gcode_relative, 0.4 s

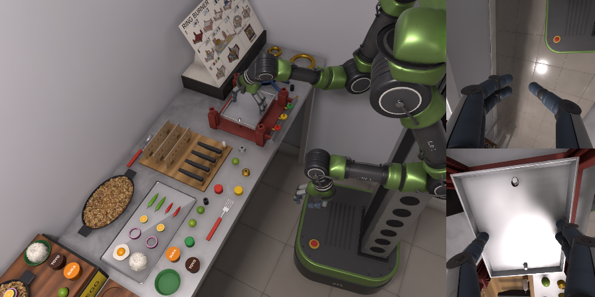R 520 -90 929, 3 -1 -100, -98 22 -4, 113, tips 0 -63 148, 12 66 148, -12 66 148. L 225 232 831, 36 -2 -93, -92 15 -36, 26, tips 0 22 145, 12 -21 146, -12 -21 146. Base. Camera 212 880 2011, 25 -54 -80, -95 -30 -9

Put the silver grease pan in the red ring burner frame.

T1 G91 G1 X-2.4 Y-0.5 Z1.5 A0.0 B0.0 C0.0 S126.1
T1 M100 (thumb) 0.0 -5.6 -3.9
T1 M100 (index) 0.0 1.1 -1.6
T1 M100 (middle) 0.0 1.0 -1.3
T2 G91 G1 X0.4 Y0.1 Z-0.1
